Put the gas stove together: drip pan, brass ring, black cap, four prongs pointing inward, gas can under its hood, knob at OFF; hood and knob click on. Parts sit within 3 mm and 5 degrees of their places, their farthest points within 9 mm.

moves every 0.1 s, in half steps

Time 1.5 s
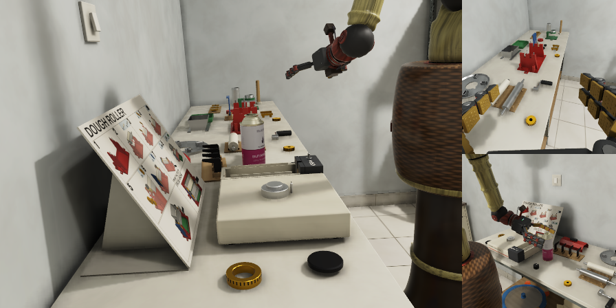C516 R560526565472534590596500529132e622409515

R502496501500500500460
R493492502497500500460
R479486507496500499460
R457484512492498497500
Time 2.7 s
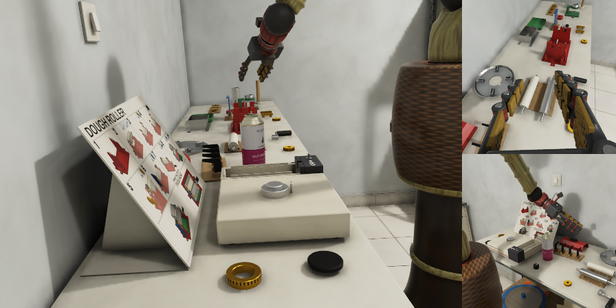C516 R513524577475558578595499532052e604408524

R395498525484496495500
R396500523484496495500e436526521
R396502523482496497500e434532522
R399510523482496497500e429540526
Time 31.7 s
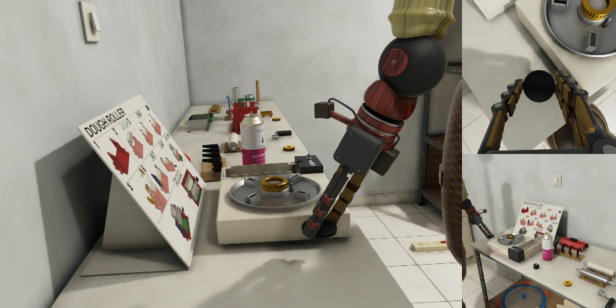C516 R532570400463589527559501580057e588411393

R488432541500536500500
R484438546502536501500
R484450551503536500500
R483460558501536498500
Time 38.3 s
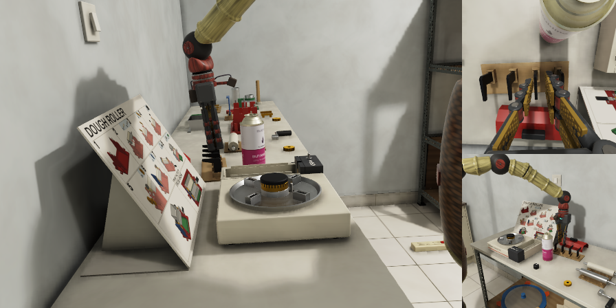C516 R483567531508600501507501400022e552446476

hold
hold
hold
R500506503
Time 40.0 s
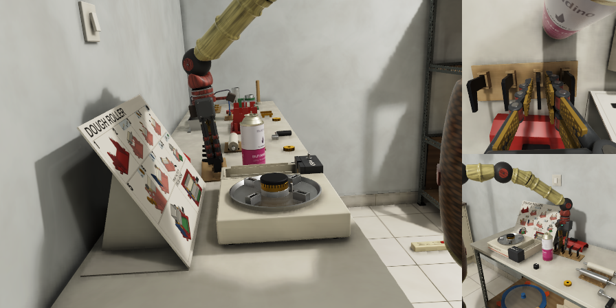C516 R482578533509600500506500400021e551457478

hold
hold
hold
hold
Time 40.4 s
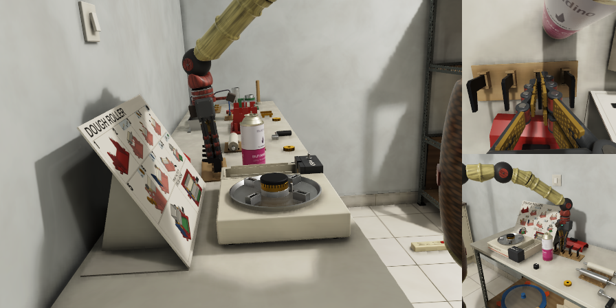C516 R482578533509600500506500400006e551457478

hold
hold
hold
hold
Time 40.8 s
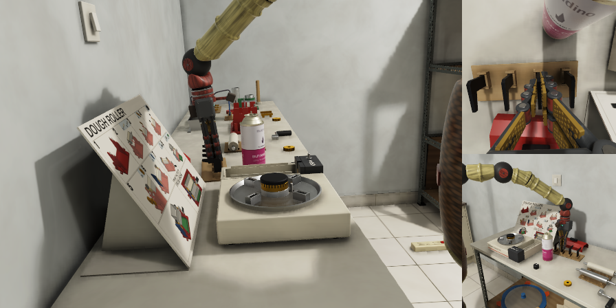C516 R482578533509600500506500400005e551457478

hold
R503480500
R504464498
R504452495
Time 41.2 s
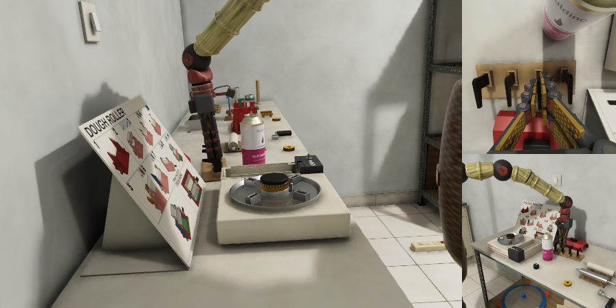C516 R482575533509600500506500400005e551454478

R506450489500504500500
R510438480500510500500
R517428468498514499500
R524420453498518499500
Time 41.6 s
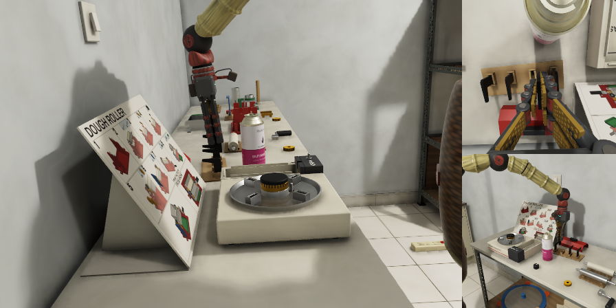C516 R484563529509600500500500400005e553442475

R529420439498522499500
R538434425498522499500
R542456413498522499500
R545478406498522499500
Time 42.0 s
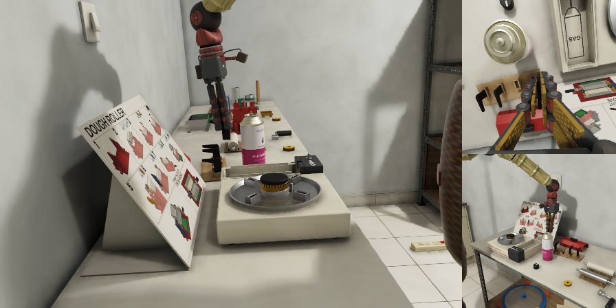C516 R492550511508600498482500402005e559422467

R546488404498522499500
R548494403497522498500
R549496404497520498500
R549496404498520499500
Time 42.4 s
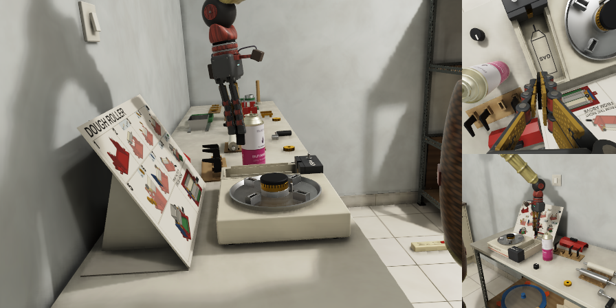C516 R502549490508600496467499406005e564411457

R549496404498520499500
R549496404498520499500
R549496404498520499500
R548496406498520499500
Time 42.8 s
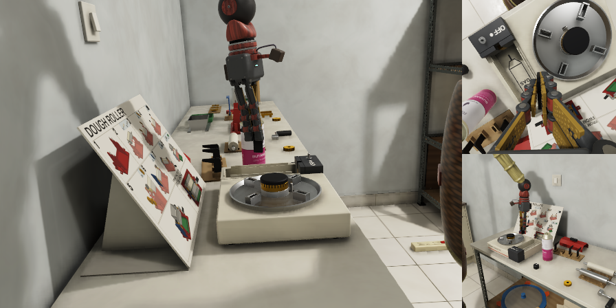C516 R512549469507600495453499412005e569402446

R550496407498520499500
R550496407497520500500
R548496406497520500500
R547500407498522499500
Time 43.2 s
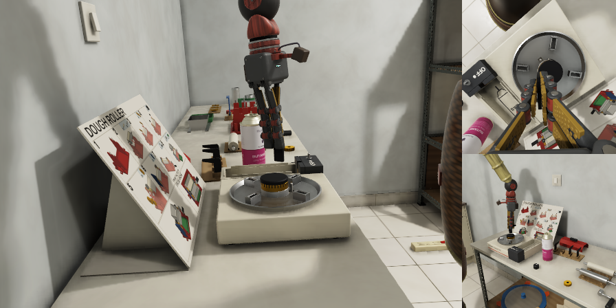C516 R521549448506600493440499420005e574396436

R547508410498522499500
R539522427497518500500
R530534445497516500500
R518536471496512499500
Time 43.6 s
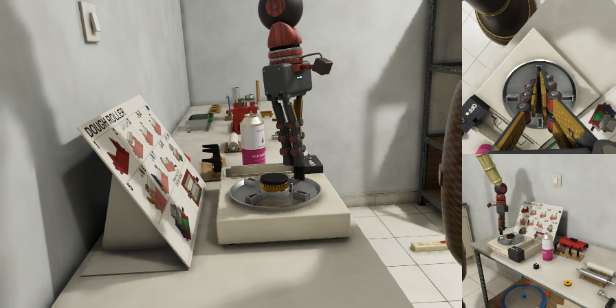C516 R528555433506600492430498429005e575395428

R510530487
R504516498
hold
R503494500502500501500
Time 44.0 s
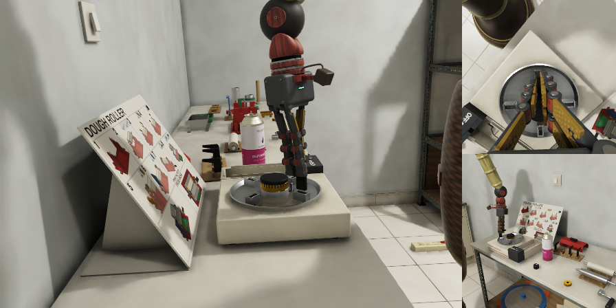C516 R529559432506599491429497430005e573398429

hold
R502496501
hold
hold
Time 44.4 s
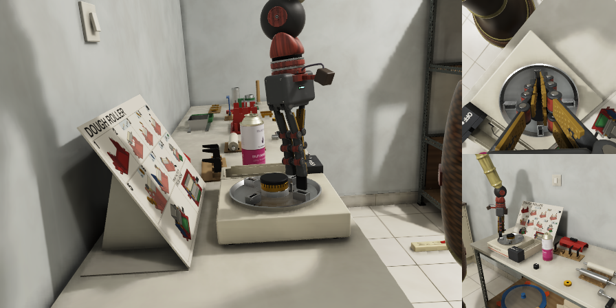C516 R529559432506599491429498430005e573397428

R502498504
hold
R503496502
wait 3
R500498503
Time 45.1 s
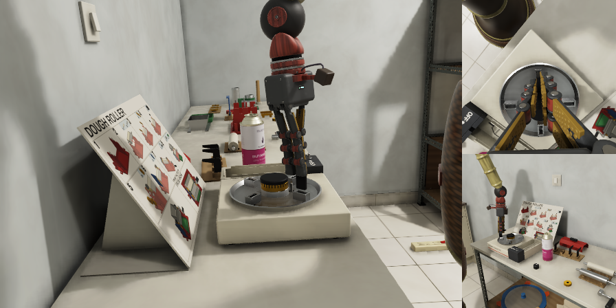C516 R529559433506599491429498430005e573398428

R499502504500500497500
R500506503
R502512501
R503514500
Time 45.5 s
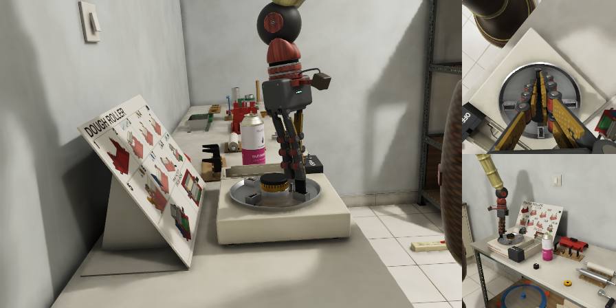C516 R528561433507599491429499430005e571399429

R504512501
R504512501
R503512502
R502506501
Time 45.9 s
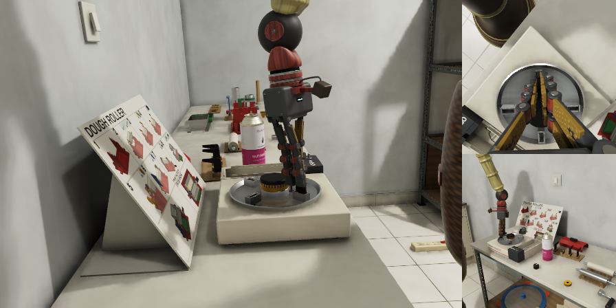C516 R528564433507599491429499430005e569402430

hold
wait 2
R503498500500500500514
hold
hold
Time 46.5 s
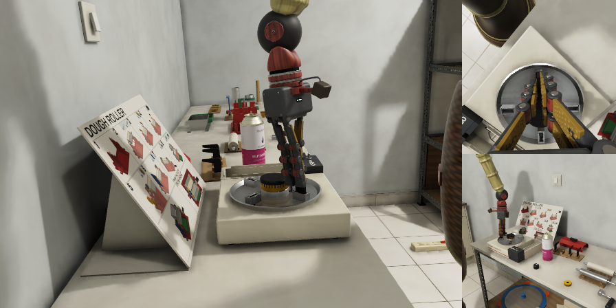C516 R528564433507599491429499430005e568402429

hold
hold
hold
hold
hold
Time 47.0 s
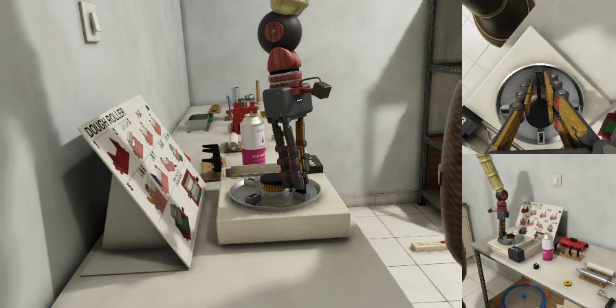C516 R528565433507599491429499430020e568402429

hold
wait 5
R504480501
R503460500
R502442501
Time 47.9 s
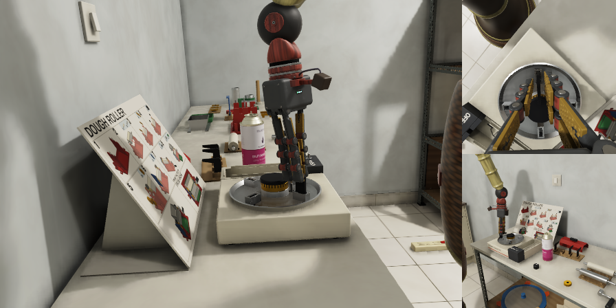C516 R528559433507599491429499430020e571399429

R498438509500496500503
R481450538497488498500
R466472567496480495500
R453488587498476493500
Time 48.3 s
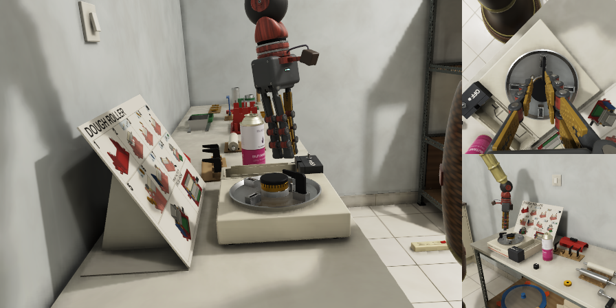C516 R523551443510599491436499423023e574396432

R449496595498476493500
R451498596498476493500
R452496594498476493500
R452496594499474494500
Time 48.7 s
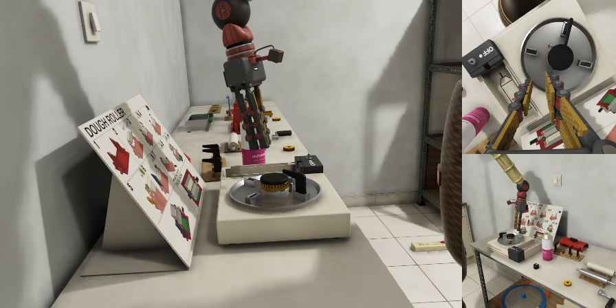C516 R512550464517598490451500413023e566403443

R451496596499474494500
R449498595499476494500
R449498595499476494500
R451500596499474494500
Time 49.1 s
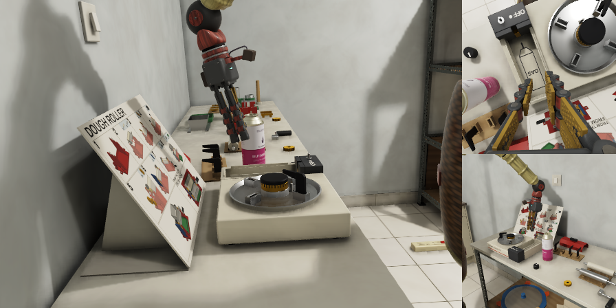C516 R501550485524597493469500405023e558415453

R451498596498474496500
R449500595498474496500
R450504593499474494500
R454518588499474494500
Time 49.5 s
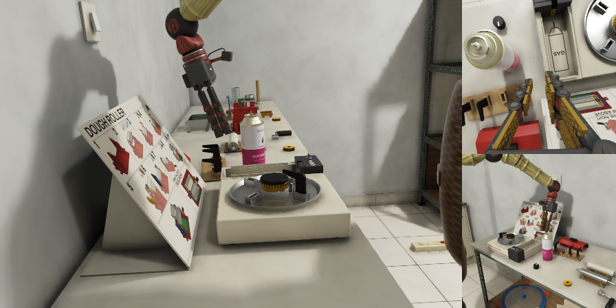C516 R490551505530595496488499401023e551431463

R456530582501474496500
R467548565501476496500
R478560544501480496500
R491556521502486497500
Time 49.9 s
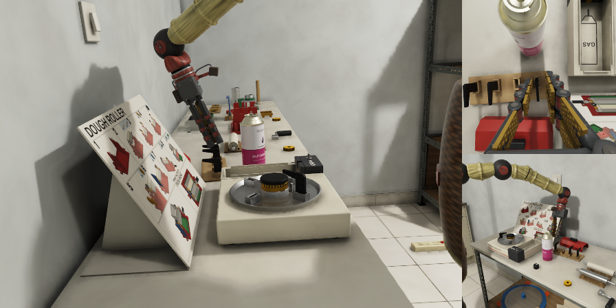C516 R483563519535594500504498400023e544454469

R498538509503492500500
R502518501
hold
hold
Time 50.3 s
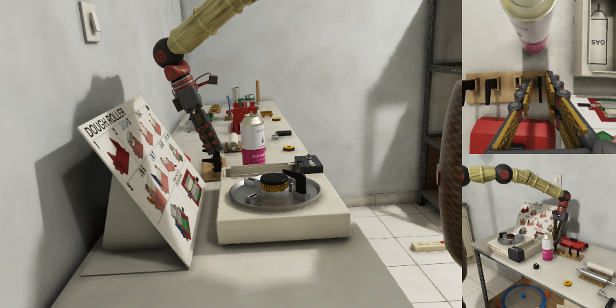C516 R483567519535594501506499400023e543460470

hold
R501498498
hold
R504502498
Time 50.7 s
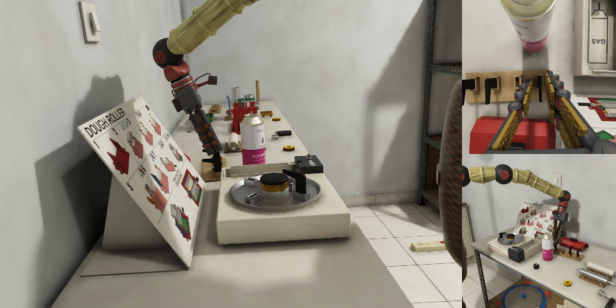C516 R482567519534594502506499400023e543460469

R504512498
R504522498502498501500
R504526498
R504524498
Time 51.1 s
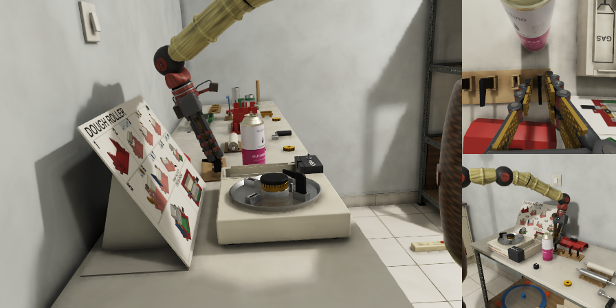C516 R482572519534594502507500400023e543463469

R504522498
R504520498
R504518498
R504514498
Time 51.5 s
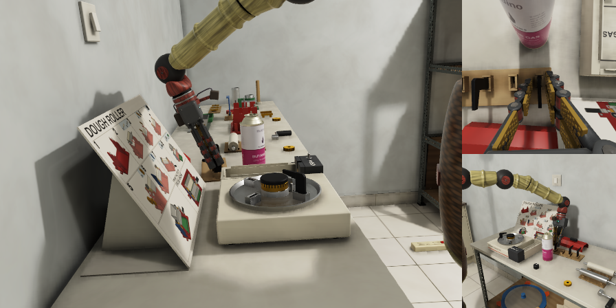C516 R482577519534594502507500400023e542467469

hold
hold
R504494501500500500477
hold
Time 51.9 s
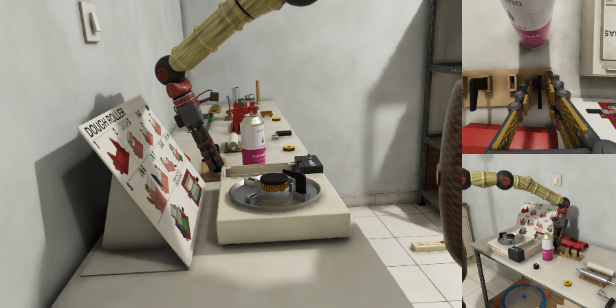C516 R482578519534594502507500400023e542469470

hold
R504496498
hold
hold
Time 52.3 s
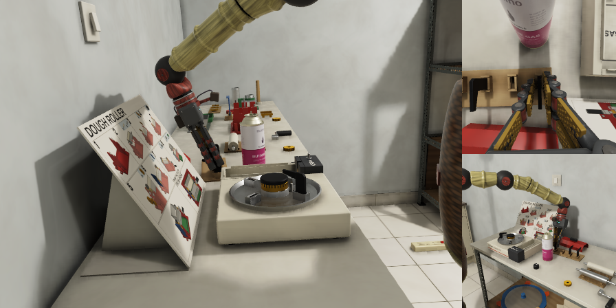C516 R482578519534594502507500400011e542469470

hold
hold
hold
hold
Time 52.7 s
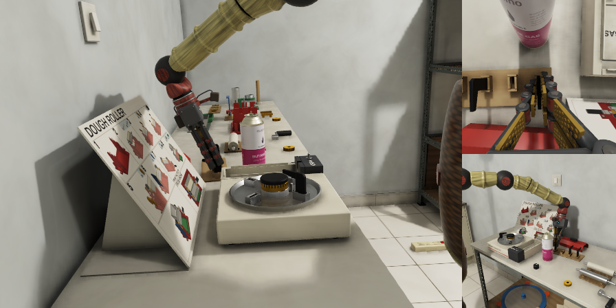C516 R482578519534594502507500400005e542469470

hold
hold
hold
hold
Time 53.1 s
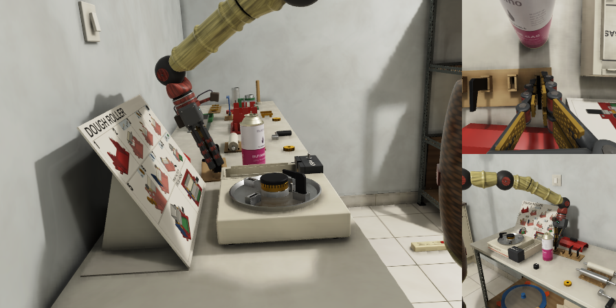C516 R482578519534594502507500400005e542469470

R504480498
R504464498
R504452495502506501500
R506454492500512500500
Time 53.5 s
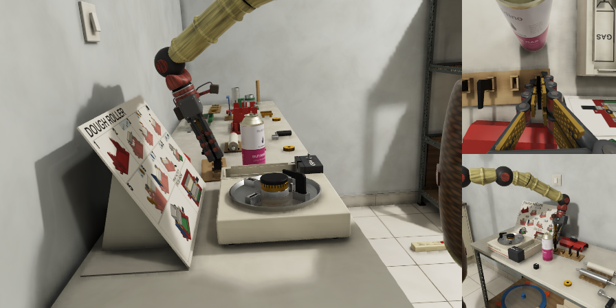C516 R483571519534594502504501400005e543463469

R505452486500520500500
R509454482498528499500
R510452477498534499500
R512452474500536500500
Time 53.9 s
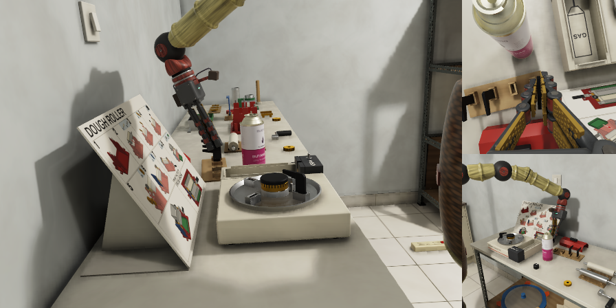C516 R484562514534594494482500402005e544456469

R513456470500538500500
R514462465498538499500
R515472461498538499500
R515478458500538500500
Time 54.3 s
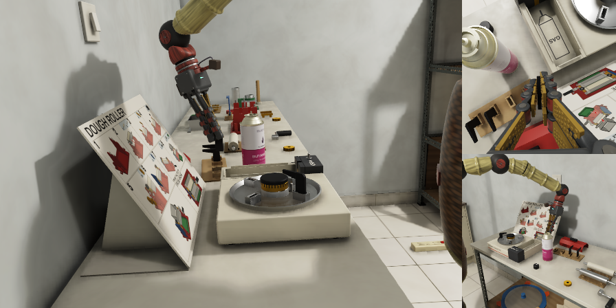C516 R486556507531594485455500410005e547446469

R516480454500536500500
R517484452498536499500
R518488451498538499500
R518492451500538500500
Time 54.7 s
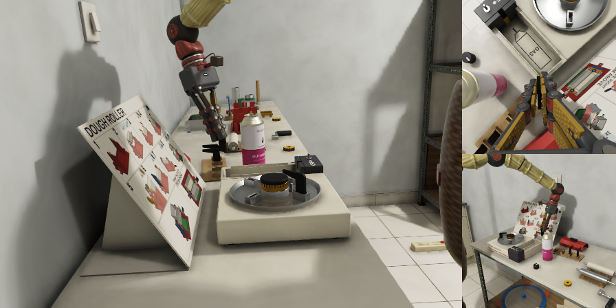C516 R489553496526594477432500426005e550437466

R518492448500538500500
R519494446500538500500
R519496446500538500500
R518496448499536502500
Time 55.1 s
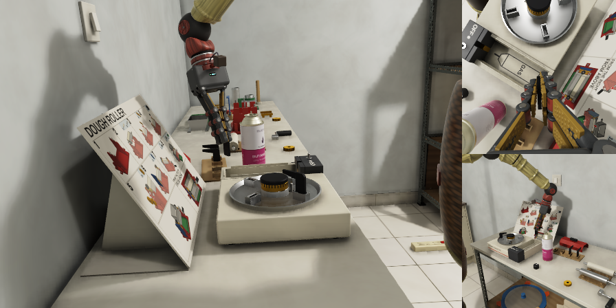C516 R492553485518594471414500449005e554427463

R518496448497536500500
R518496448498538499500
R518496448500538500500
R518496448500538500500
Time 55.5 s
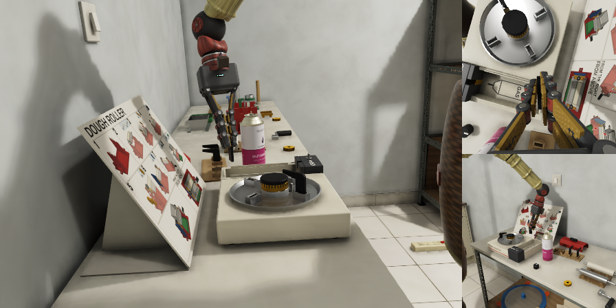C516 R495553473509594467403500474005e558419459

R519494449500536500500
R519494449499536502500
R519496449499538502500
R518496448498538499500
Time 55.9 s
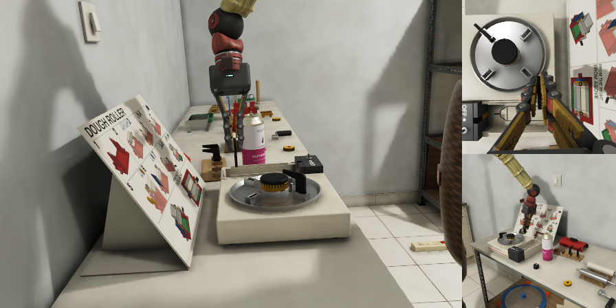C516 R499553462499594466400499503005e563412454

R518496448498536499500
R516496449500536500500
R519496449500538500500e508478476
R519494449500538500500e510478475
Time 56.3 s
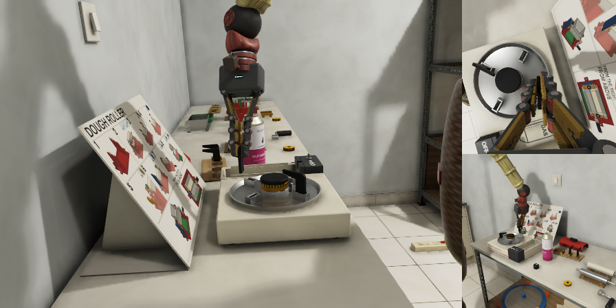C516 R502553450489594467405500530005e567406448

R518496451499538502500e511482473
R518498451499536502500e511486473
R518498451500536500500e511486470
R518498454498536499500e509490472
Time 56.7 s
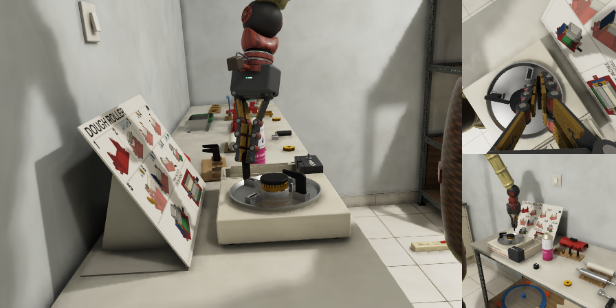C516 R504553441481594471415499553005e570400441

R518504458498534499500e505494474
R512508469499530502500e499500479
R509516482500520500500e489510489
R506520492500510500500e485518496
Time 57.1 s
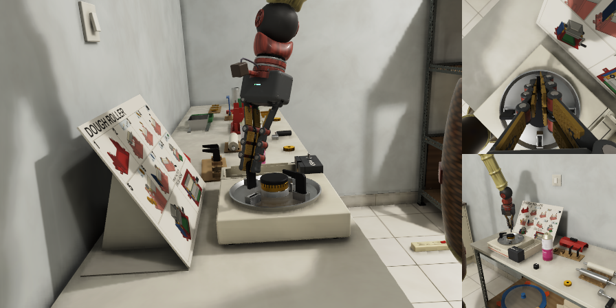C516 R507557433475594475429500570005e571399436

R504514498e487516500
Re492510501
hold
hold
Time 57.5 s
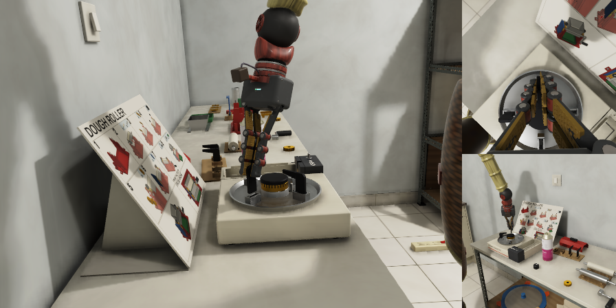C516 R507558433475594475429500571005e571401436

hold
hold
R503498502499504502500
R504500505
